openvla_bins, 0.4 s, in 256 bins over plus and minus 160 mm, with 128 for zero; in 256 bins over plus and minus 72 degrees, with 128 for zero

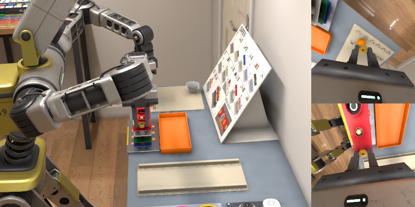R -45 61 1620, 5 88 47, 100 -8 4, 25. L -35 -59 1905, 5 88 47, -38 -42 83, 25. Base. Camera 912, -5 -88 -47

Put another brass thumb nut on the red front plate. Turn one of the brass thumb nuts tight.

128 128 128 128 128 128 40 121 127 55 125 63 94 40 128 128 128
